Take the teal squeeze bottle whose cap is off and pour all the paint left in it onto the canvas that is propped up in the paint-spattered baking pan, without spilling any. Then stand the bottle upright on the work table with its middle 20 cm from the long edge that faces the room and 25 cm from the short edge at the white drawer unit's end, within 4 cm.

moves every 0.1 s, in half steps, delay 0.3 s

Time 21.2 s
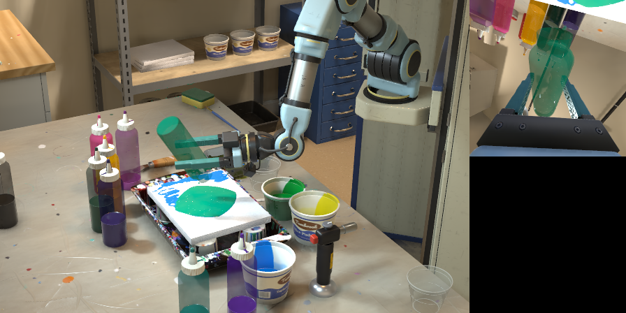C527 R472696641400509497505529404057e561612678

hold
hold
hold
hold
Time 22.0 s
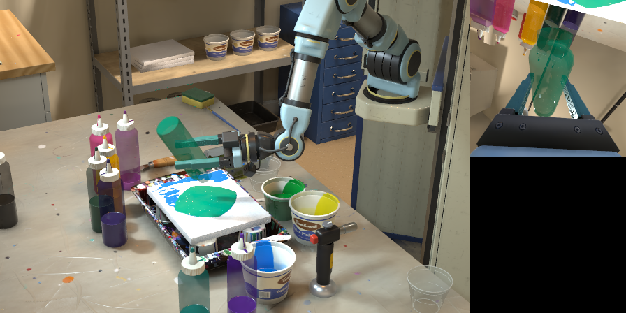C527 R472696641400509497505529404057e561612678

hold
hold
hold
hold
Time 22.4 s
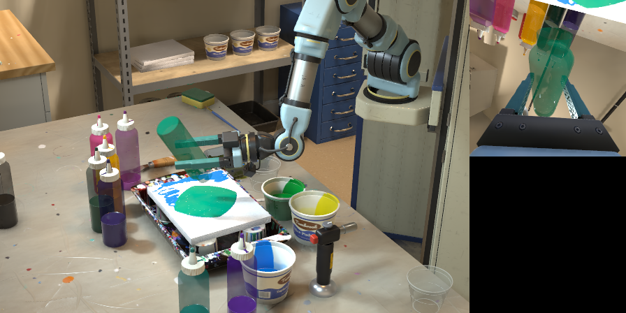C527 R472696641400509497505529404057e561612678

hold
hold
hold
hold
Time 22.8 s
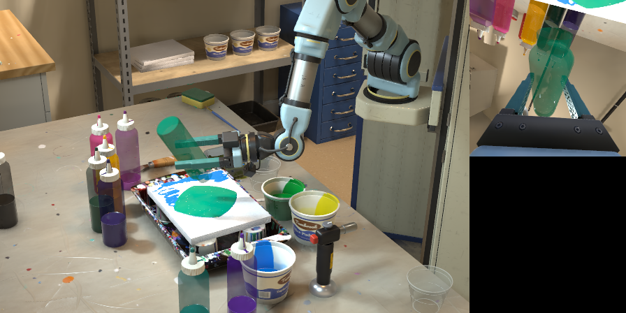C527 R472696641400509497505529404057e561612678

hold
hold
hold
hold
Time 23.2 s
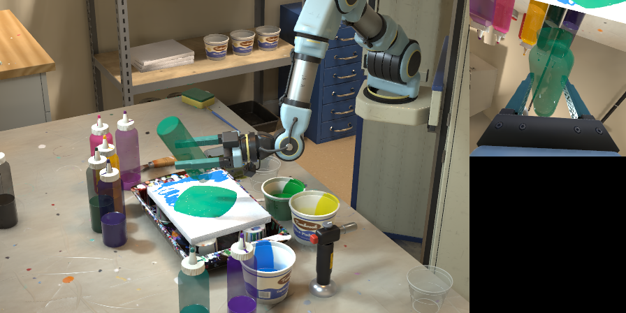C527 R472696641400509497505529404057e561612678

hold
hold
hold
hold
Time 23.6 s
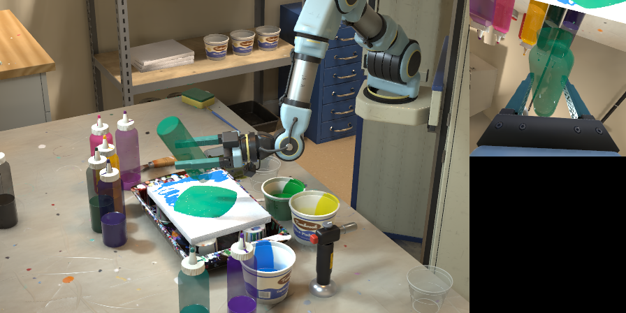C527 R472696641400509497505529404057e561612678

hold
hold
hold
hold
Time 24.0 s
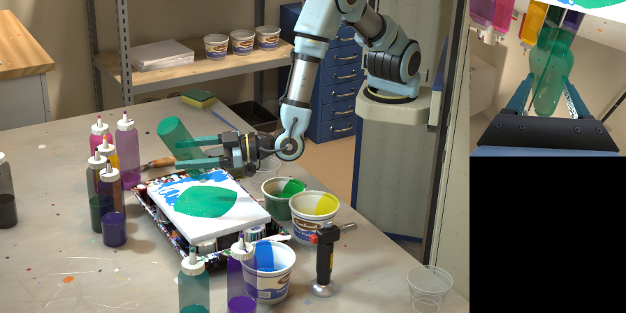C527 R472696641400509497505529404057e561612678

hold
hold
hold
R501500498505498498500
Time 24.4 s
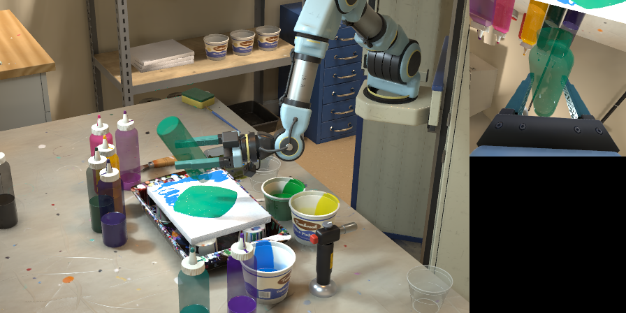C527 R472696641400509497505529404057e561612678

R500500496510498498500
R500502491514498498500
R499504488520498496500
R499506484527498495500
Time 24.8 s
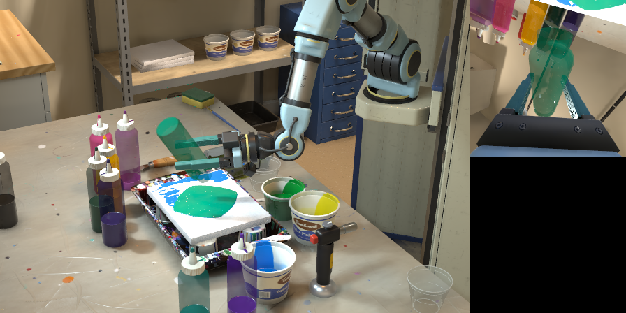C527 R472697640401510497506533406057e561612678

R498508481531496494500
R500512480534494494500
R500512480536494494500
R502512481536494494500
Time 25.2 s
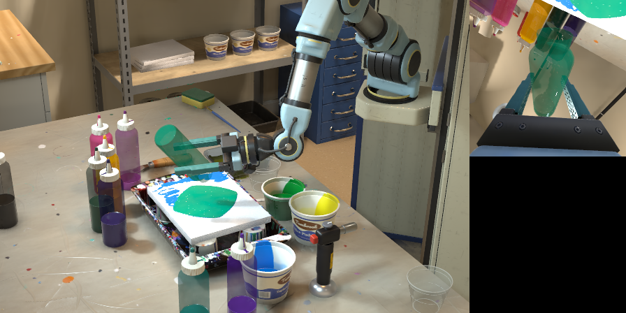C527 R472698637401514497509549414057e562613676

R500514485536494493500
R502514486536492494500
R502516486536492494500
R504514486537492495500
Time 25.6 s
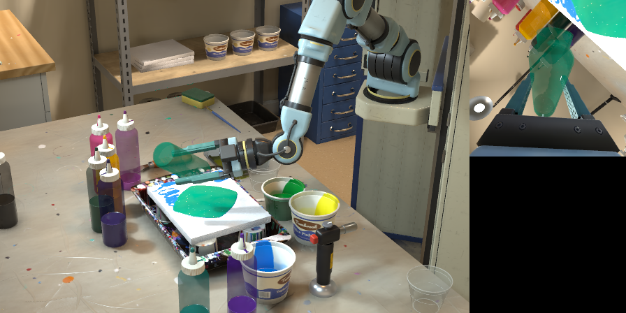C527 R472701633402518497515568428057e563614674

R505514489537492497500
R506514492535490496500
R505514494535490496500
R505512494535492496500
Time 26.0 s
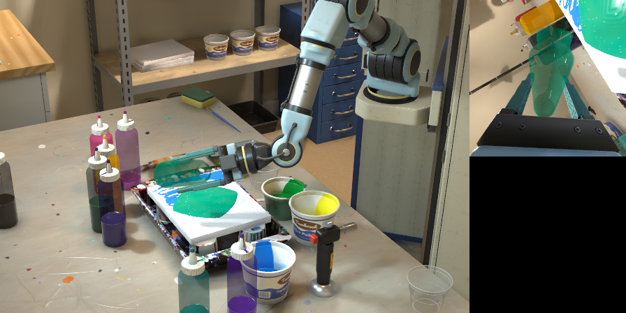C527 R472705629403523497522586453057e565616671

R507512494537492497500e502504496
R507508499537490497500e503500499
R507506503535490496500
R507502503535488496500
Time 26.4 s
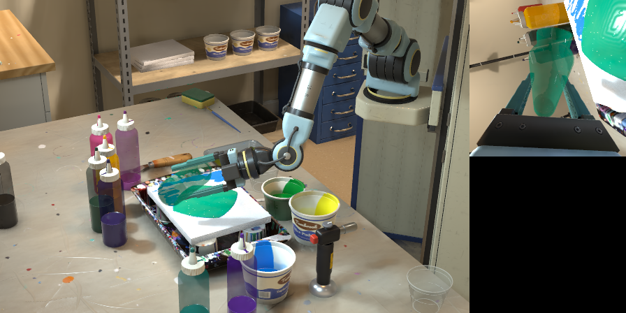C527 R474708628404527497527594480057e566617669

R507500508535488496500
R508496512534490498500
R507494514536490499500
R506490520536490499500
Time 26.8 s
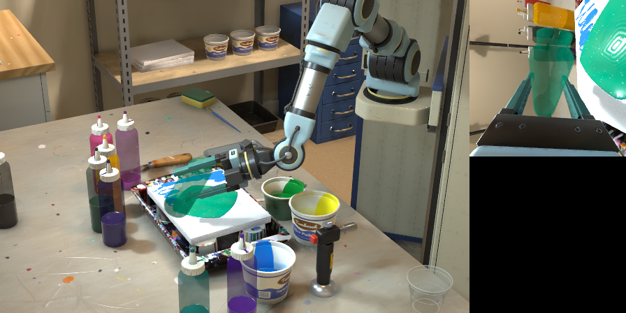C527 R475709628405530497530595504057e567616669

R505486527537490497500
R504482535537490497500
R500480544536492499500
R498476556536496499500
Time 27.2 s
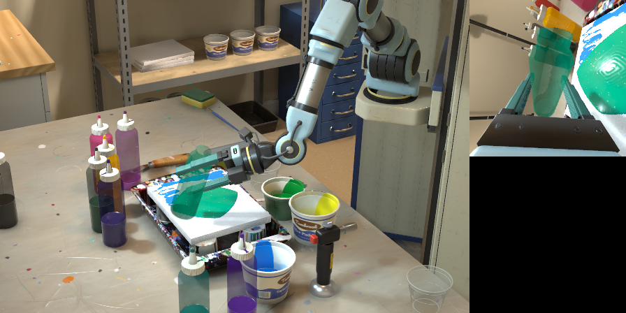C527 R476708632405532498530590531057e570614670

R496476566537498497500
R493476578537500497500
R490478590535502496500
R490480599533504495500
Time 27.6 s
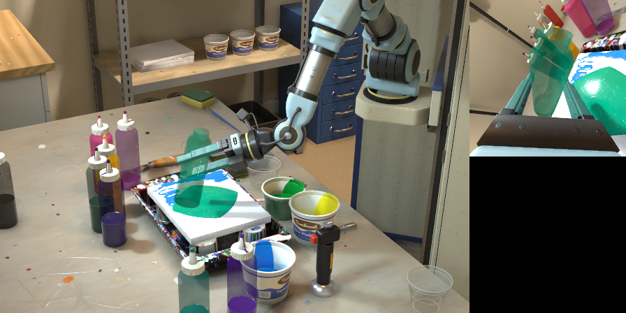C527 R476703644406534503529575559057e573607675

R487482604533508495500
R487484609530510496500
R487486609527510495500
R487488611525510494500
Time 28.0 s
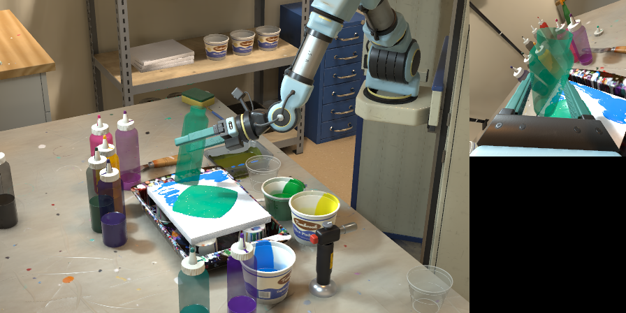C527 R474700662407535512532559574057e574603680

R488490613525512494500
R490492612523514493500
R490494612521514492500
R490496612519514493500
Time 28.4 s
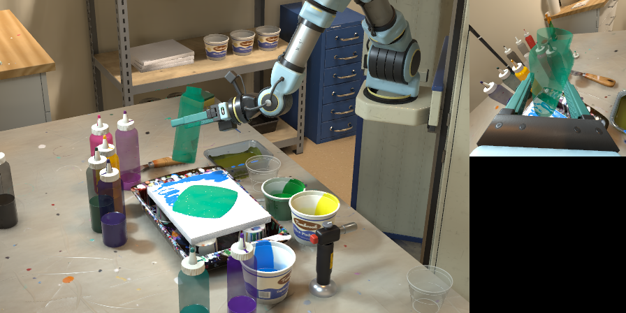C527 R471697689410534528541540582057e572599686

R490496612517514492500
R490500612515516491500
R489502614512516492500
R490504612512516492500
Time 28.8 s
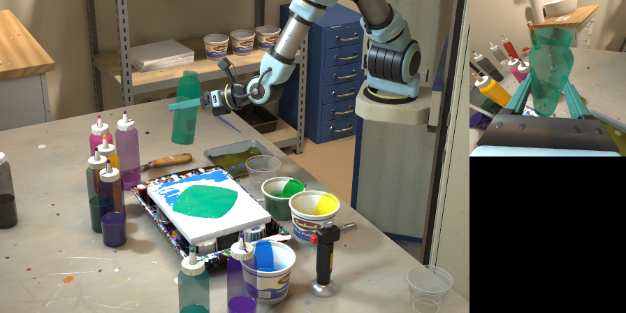C527 R468696713416534542551525582057e568598691

R492506613512516492500
R492508613510516493500
R491512610508516493500
R491516610508516493500
